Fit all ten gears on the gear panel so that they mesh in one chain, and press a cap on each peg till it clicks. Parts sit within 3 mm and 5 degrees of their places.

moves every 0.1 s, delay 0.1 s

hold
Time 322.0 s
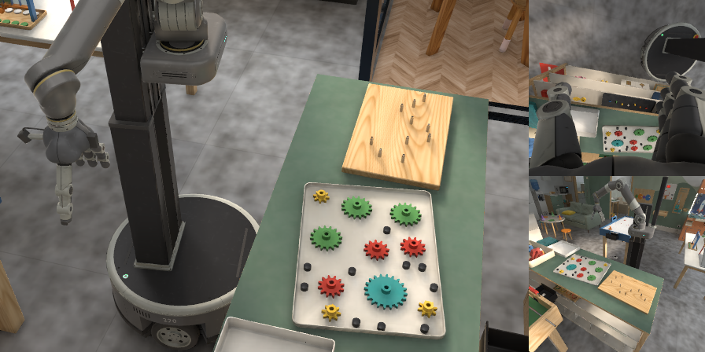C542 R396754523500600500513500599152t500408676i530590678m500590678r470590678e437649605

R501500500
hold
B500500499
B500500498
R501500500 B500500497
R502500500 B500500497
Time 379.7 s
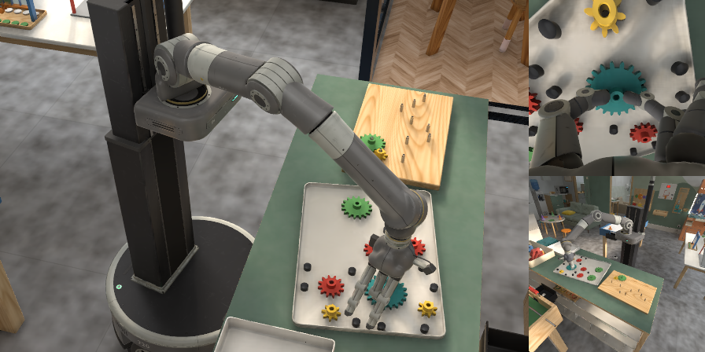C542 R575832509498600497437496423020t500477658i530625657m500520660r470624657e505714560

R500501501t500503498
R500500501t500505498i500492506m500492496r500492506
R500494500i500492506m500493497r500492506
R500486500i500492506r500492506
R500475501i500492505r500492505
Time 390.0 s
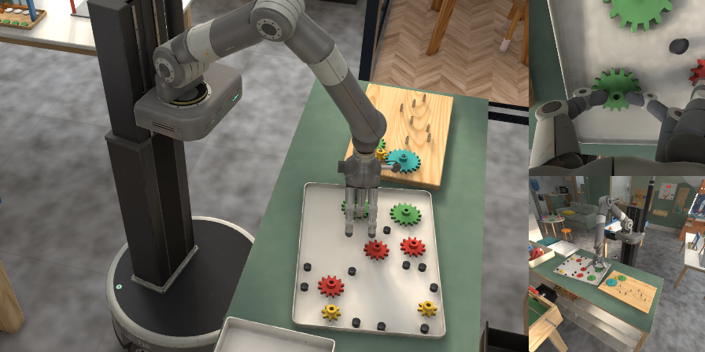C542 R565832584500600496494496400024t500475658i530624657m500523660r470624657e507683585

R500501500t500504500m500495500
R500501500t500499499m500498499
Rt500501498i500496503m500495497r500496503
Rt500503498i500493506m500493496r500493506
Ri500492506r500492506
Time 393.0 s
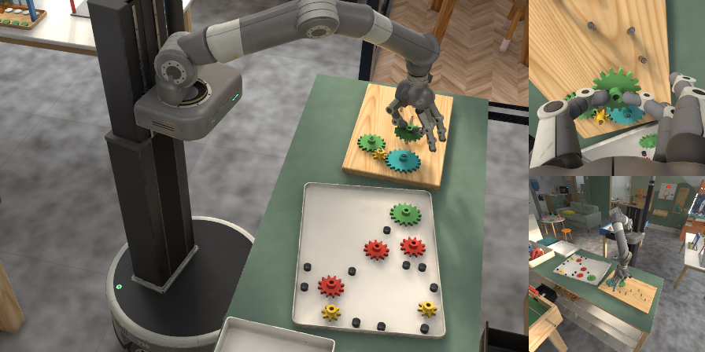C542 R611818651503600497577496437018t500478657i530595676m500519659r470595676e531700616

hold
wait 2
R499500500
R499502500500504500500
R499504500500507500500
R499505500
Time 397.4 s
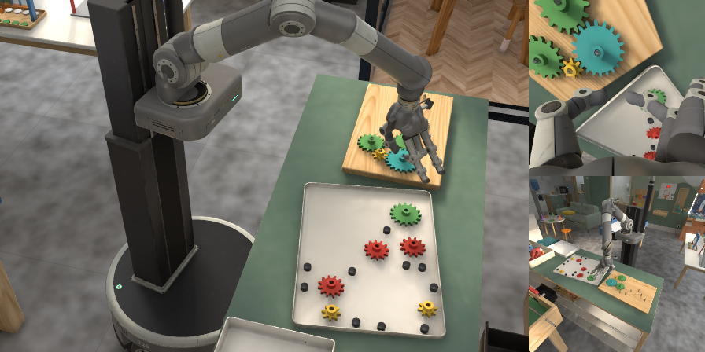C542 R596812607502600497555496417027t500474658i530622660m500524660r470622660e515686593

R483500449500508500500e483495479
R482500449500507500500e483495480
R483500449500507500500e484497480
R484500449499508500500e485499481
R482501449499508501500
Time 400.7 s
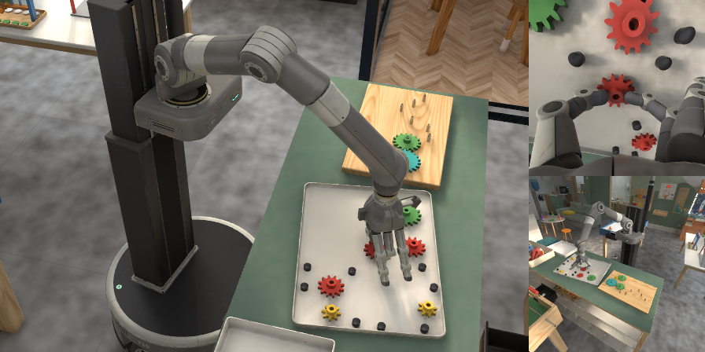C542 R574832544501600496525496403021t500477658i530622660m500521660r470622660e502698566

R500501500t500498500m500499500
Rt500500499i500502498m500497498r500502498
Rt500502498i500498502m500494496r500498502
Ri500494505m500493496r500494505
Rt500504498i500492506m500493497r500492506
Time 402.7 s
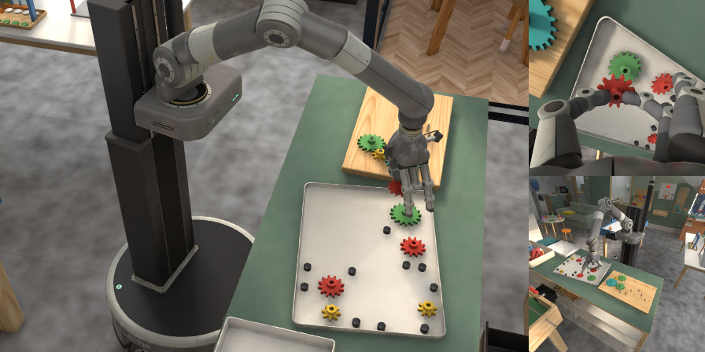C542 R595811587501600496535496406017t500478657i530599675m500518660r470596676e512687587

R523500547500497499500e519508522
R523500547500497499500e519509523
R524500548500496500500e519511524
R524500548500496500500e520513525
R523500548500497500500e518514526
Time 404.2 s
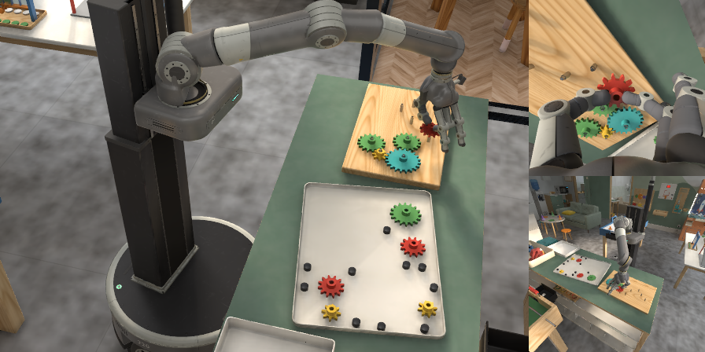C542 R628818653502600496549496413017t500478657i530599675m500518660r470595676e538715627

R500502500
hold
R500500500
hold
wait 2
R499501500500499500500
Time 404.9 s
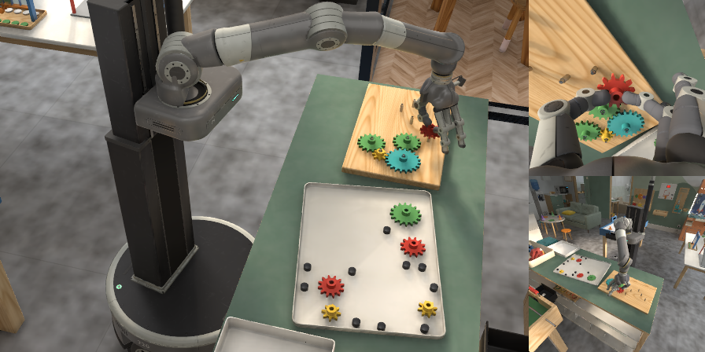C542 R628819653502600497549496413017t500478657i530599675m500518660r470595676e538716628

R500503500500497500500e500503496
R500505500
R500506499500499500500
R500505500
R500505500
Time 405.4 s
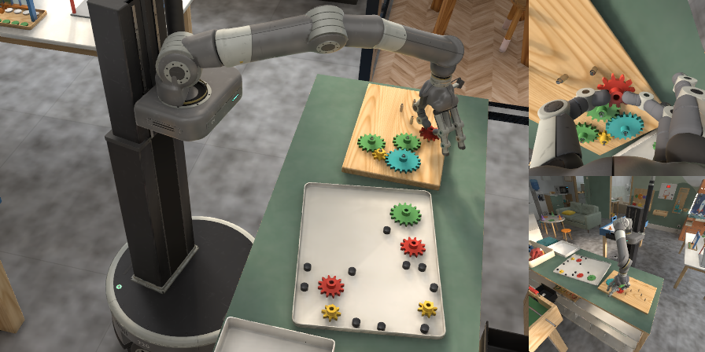C542 R628821653502600497552496415017t500478657i530599675m500518660r470595676e539718627

R500505500
R500505500
R500505500
R500506500
R500506500
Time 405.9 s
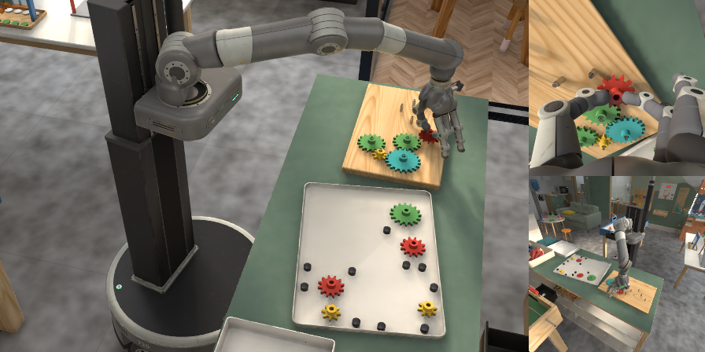C542 R629824653502600497552496415017t500478657i530599675m500518660r470595676e539720627

R500505500
R500505500
R500505499
R500505499
R500505500
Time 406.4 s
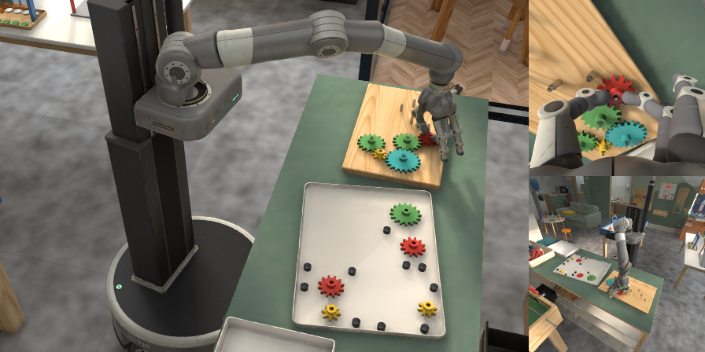C542 R628827653502600497552496415017t500478657i530599675m500518660r470595676e540721627

R500505500
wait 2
R500500500t500502499i500499500m500496498
R500499500t500500501i500501500m500499500
R500499500t500498500i500501500m500501500
Rt500497500m500503500
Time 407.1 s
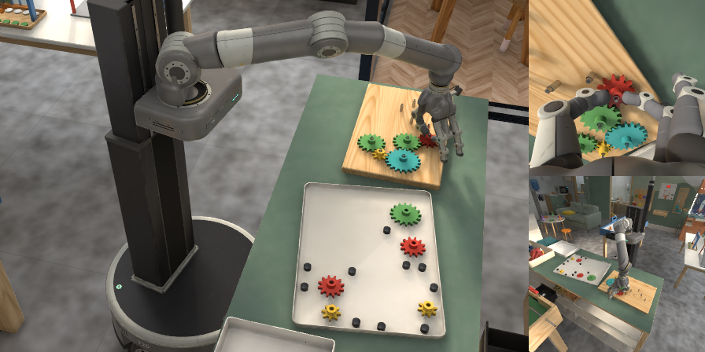C542 R628828653502600497552496415018t500477658i530600675m500519660r470595676e540722627

Rt500496500i500499500m500504500
hold
Rt500498500i500504497m500503500r500505498
R499499500i500514491r500515492
R500494499i500519487r500517491
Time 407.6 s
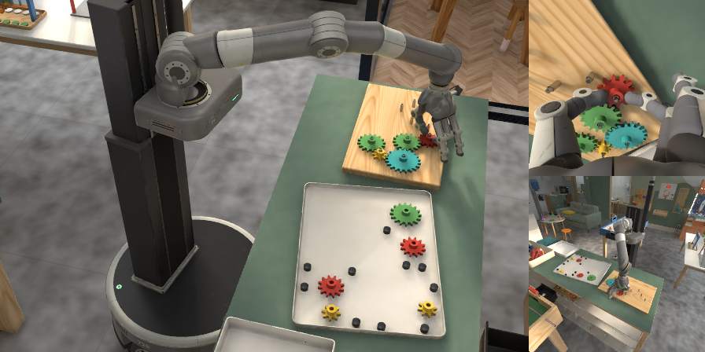C542 R628828653502600497552496415027t500474658i530601674m500523660r470598675e540721627

R500486499i500516489m500501500r500516490
R499477497i500513490r500514490
R496471493i500508494r500512491
R488473479500499500500i500505496r500509493
R480479465i500503498r500505496e486467468
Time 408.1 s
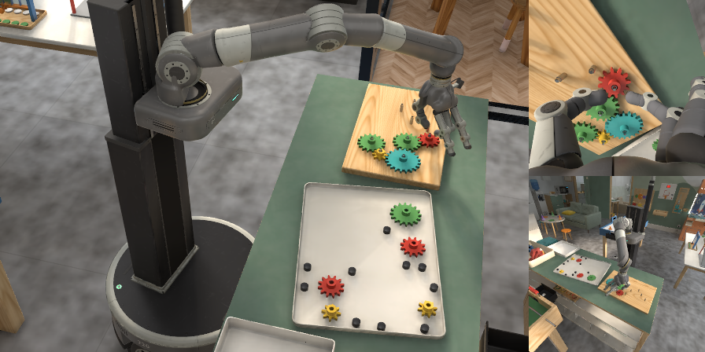C542 R627817651502600497552496415028t500473658i530623658m500524660r470621660e536711623

R476486456r500502498
R475491454501499501500
R474496454
R474498454500499501500
R474499453e481483470
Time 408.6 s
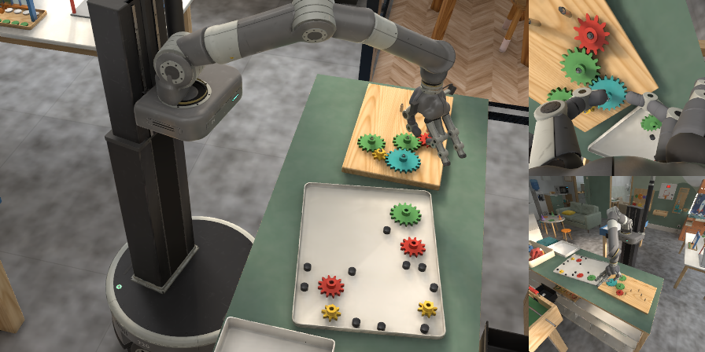C542 R614812626503600497554496416028t500473658i530624657m500524660r470624657e526696605

R475500453500499501500e480486470
R475500453e480488472
R474500453500499500500e479488474
R474499453e478488476
R474500454500499501500e479490477
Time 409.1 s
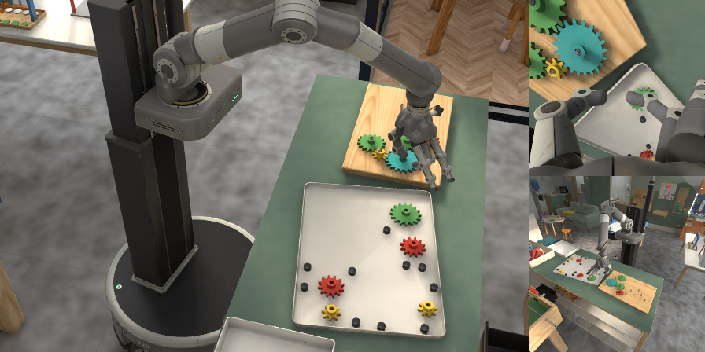C542 R599811601503600497555496417028t500473658i530625657m500524660r470624657e514688590

R474500454500499501500e480493477
R475500453
R474500453500499500500
R474500453
R474500453500499501500
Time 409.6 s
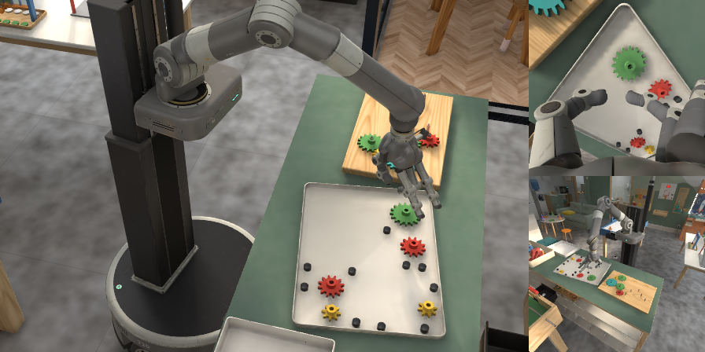C542 R585812575503600497557496418028t500473658i530625657m500524660r470624657e502684578

R475500453e479499480
R474500454500499500500e478500480
R474500454e478500482
R474500453499499500500e479501483
R475500453e480503483
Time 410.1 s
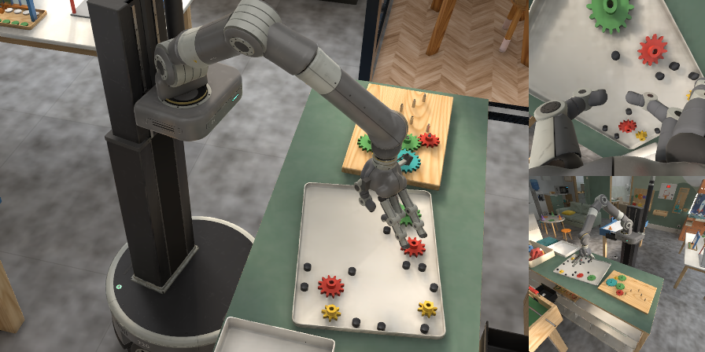C542 R570811549503600497559496419028t500473658i530625657m500524660r470624657e490684567

R475500453500499501500
R474500453
R474500454500499500500
R474500454
R474502453500499500500e482511483
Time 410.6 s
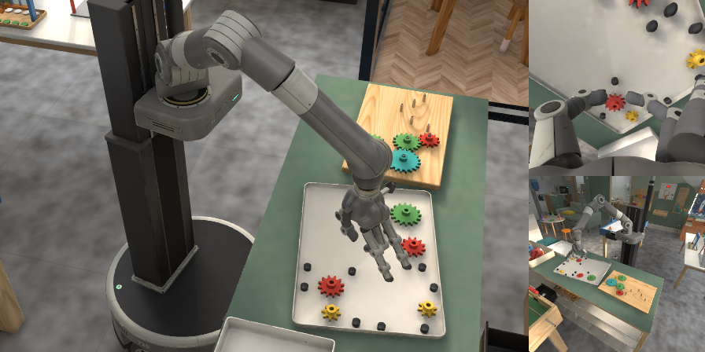C542 R556811523502600497561496421028t500473658i530625657m500524660r470624657e480687559

R475504453e483514482
R476508455
R478512459499499500500
R482517467
R486519476
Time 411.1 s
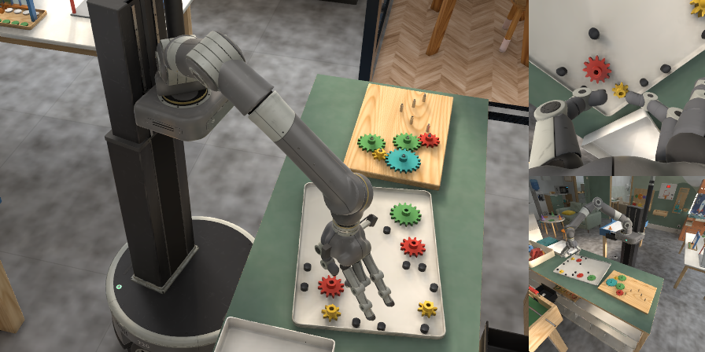C542 R543816499502600497562496422028t500473658i530625657m500524660r470624657e473696550

R492518486
R497515494
R499510498
R500504499
R500501500
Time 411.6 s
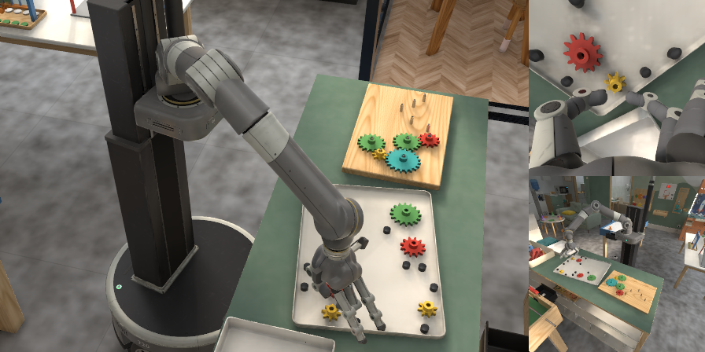C542 R540824494502600497562496422028t500473658i530625657m500524660r470624657e473701547

hold
hold
hold
R500505501
R501511501
R501515501
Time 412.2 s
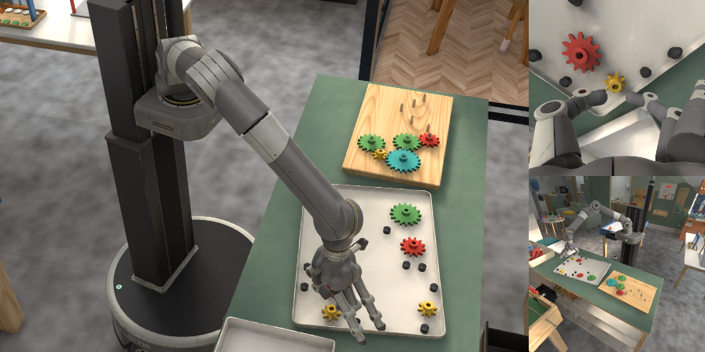C542 R540825494502600497562496422028t500473658i530625657m500524660r470624657e474702547

R500515500
R499512500e499509496
R499509500
hold
R501501500
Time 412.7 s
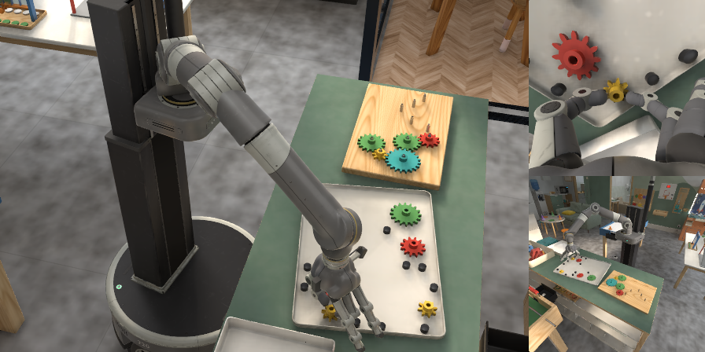C542 R540832494502600497562496422028t500473658i530625657m500524660r470624657e474706546

hold
hold
Rt500504500m500496500
R500500500t500505500m500495500
R500501500m500495500
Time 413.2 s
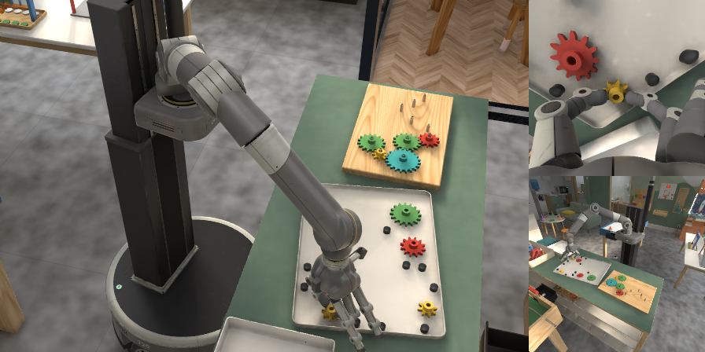C542 R540832494502600497562496422023t500475658i530625657m500522660r470624657e474706546

Rt500504500m500495500
Rt500499500m500498499
Rt500500499i500497502m500496497r500496503
Rt500502498i500493506m500493496r500493506
Rt500503498i500493506r500493506
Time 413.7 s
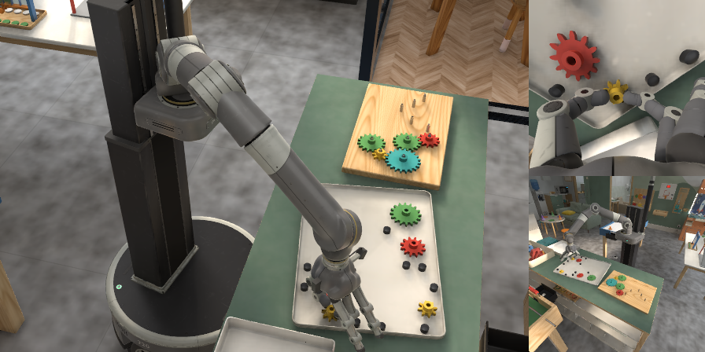C542 R540833494502600497562496422020t500476657i530622659m500519659r470621659e474706545

R500499500t500504499i500492506m500493498r500492506
R500494500t500504499i500492506r500492506
R500487500t500505499i500492506r500492506
R500476501i500492505m500493497r500492505
R502468504500499500500t500505498i500492505r500492505
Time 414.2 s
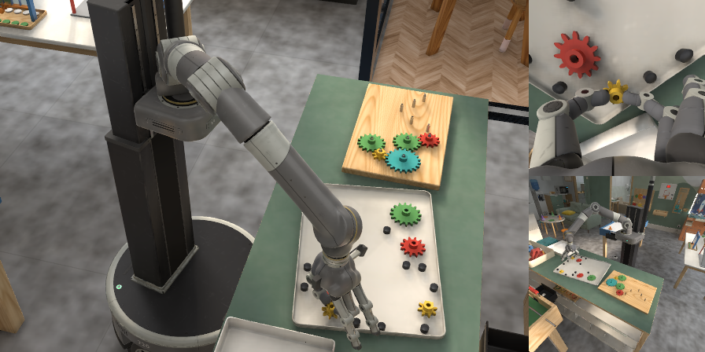C542 R540827494503600497562496422018t500477658i530610668m500518660r470610668e473703547

R508465516501498500500i500492505r500492505
R514467528501497500500i500492505r500492505
R520475539500495501500i500493504r500492504e505477515
R523484545500494501500
R524492546500494500500
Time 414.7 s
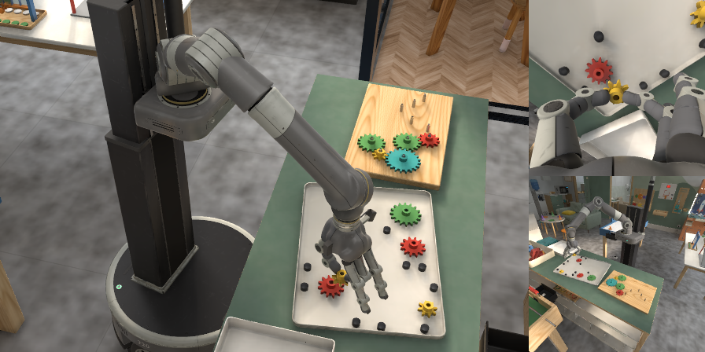C542 R548812510503600497568496426018t500477658i530599675m500518660r470598675e475690555

R525496548501494500500r500497501
R525498548501494500500
R525499548501494500500
R525500548500494500500e516496512
R525500548500494500500
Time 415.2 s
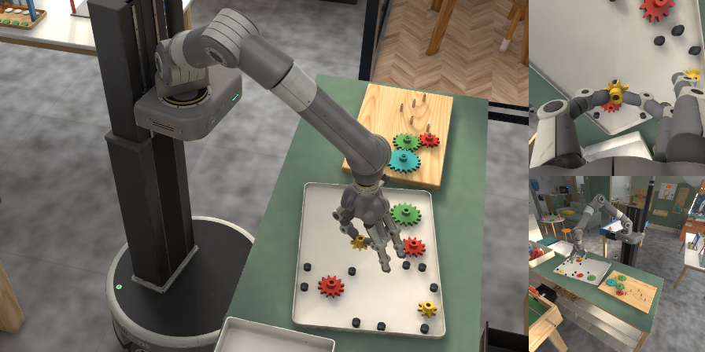C542 R562811537503600497576496435018t500477658i530599675m500518660r470595676e483684563

R525500548501494500500
R524500547501493500500
R524500547500493500500
R525499548500494500500e520501515
R525500548500494500500e520503514
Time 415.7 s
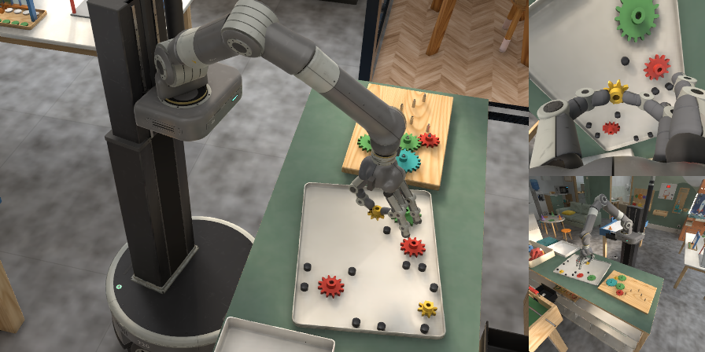C542 R576811563503600498583496444018t500477658i530599675m500518660r470595676e494684571

R524500548500494500500e521503515
R525500548500494500500e522504517
R525500548500494499500e522505518
R525500548500494499500e522506519
R524499548500494500500e522507520
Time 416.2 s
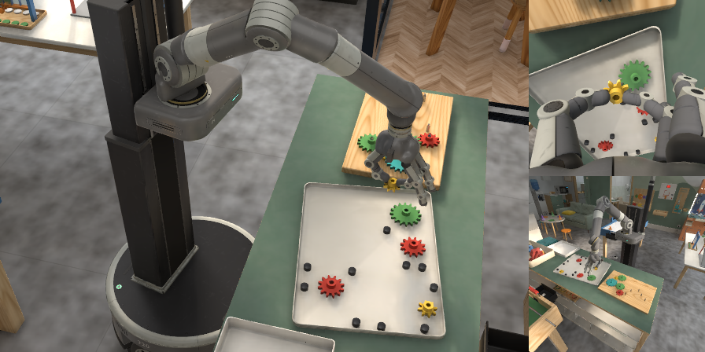C542 R590811589504600498589496454018t500477658i530599675m500518660r470595676e506686581

R524500548500494500500e523509521
R525500548500494499500e523510521
R525500548501494499500
R525499547501493500500
R524500547500493500500
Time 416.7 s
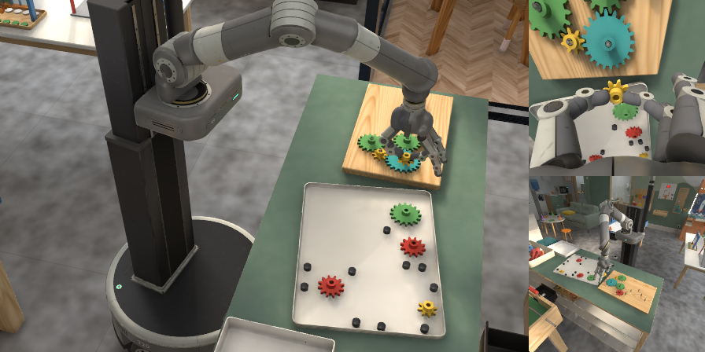C542 R604811616503600499594497465018t500477658i530599675m500518660r470595676e519692593

R525500548500494499500
R524500548500494499500
R525500548500494499500e520520529
R525501548500494499500e521523531
R524502547500494499500e519523533
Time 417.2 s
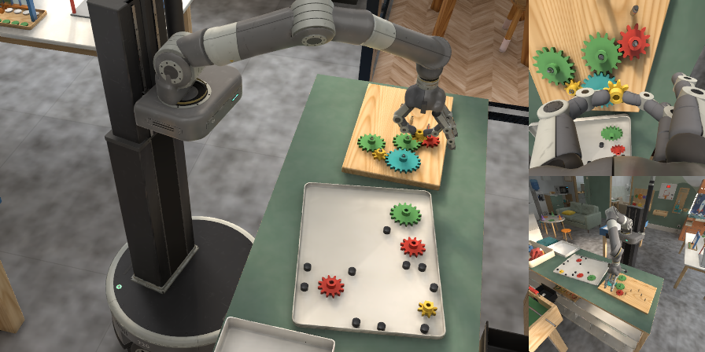C542 R618811642504600499597496476018t500477658i530599675m500518660r470595676e531702610

R523503546500494499500e518525535
R522506543500495499500
R519509535500495499500
R514512527500496499500
R509513517500498499500
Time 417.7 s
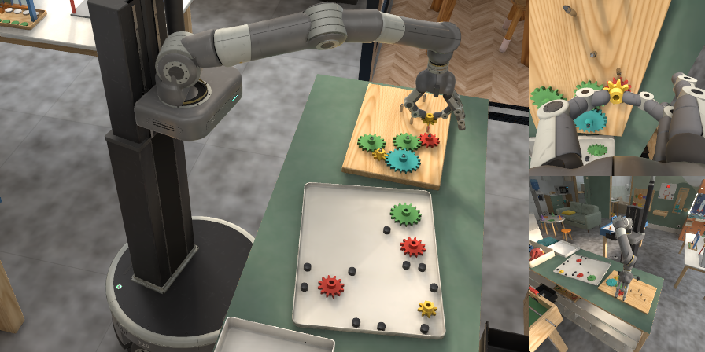C542 R629815663504600499599496486018t500477658i530599675m500518660r470595676e539717628

R505512509
R502507503
R500502501
hold
hold
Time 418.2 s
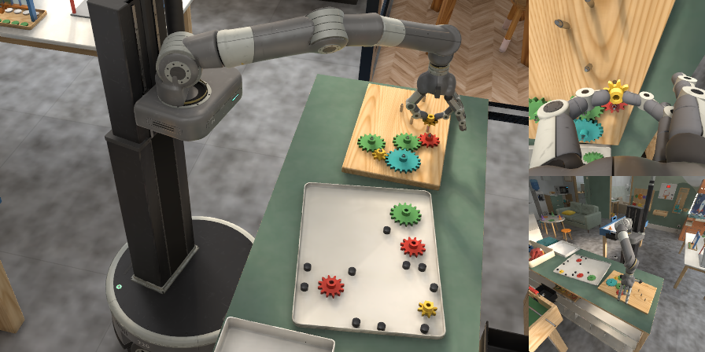C542 R630818666504600499599496486018t500477658i530599675m500518660r470595676e540720630

hold
R500501500
R499503500
R499505500
R500505500
R500505500500499501500
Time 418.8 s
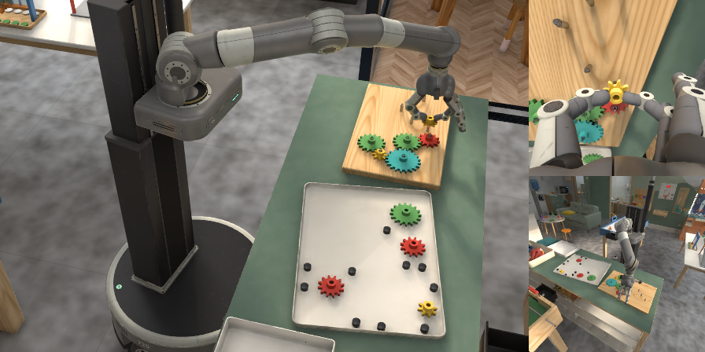C542 R630820666504600499599496486018t500477658i530599675m500518660r470595676e540721630

R500505500
R500505499500500500500
R500504499
R500504499
R500505500
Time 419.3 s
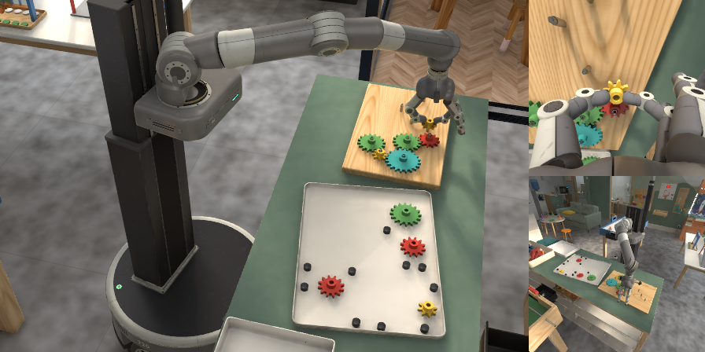C542 R630823666504600500599496487018t500477657i530599675m500519660r470595676e540723631

R500507500
R499508500
R499509500
R500511500
R500500500
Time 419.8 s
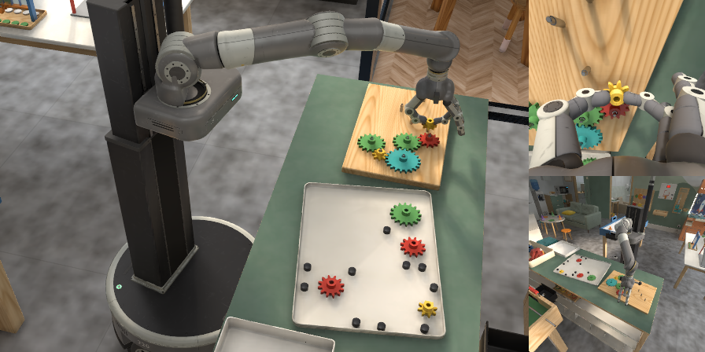C542 R630823666504600500599496487018t500478655i530599675m500519659r470595676e540724631

hold
hold
hold
hold
hold
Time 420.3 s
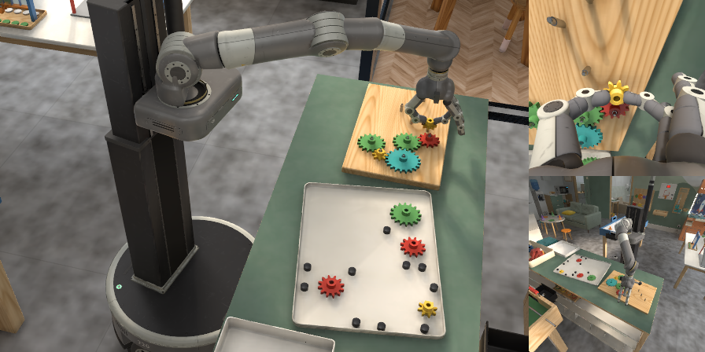C542 R630823666504600500599496487018t500478656i530599675m500519659r470595676e540723631

R499501499
hold
R499501498
R499502498
hold
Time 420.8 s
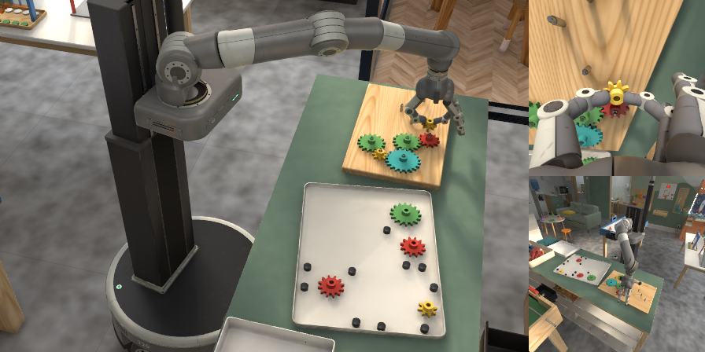C542 R630823665504600500599496487018t500478656i530599675m500519660r470595676e540723630

hold
hold
hold
R499503500
hold
hold
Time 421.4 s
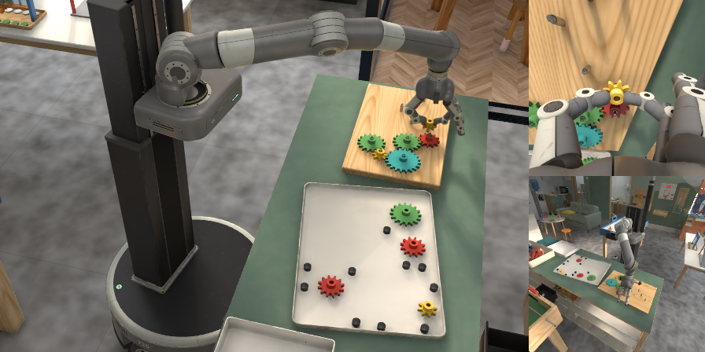C542 R630823665504600500599496487018t500478656i530599675m500519659r470595676e540723630

hold
R499506500
R500508500
R500510499
R499512499
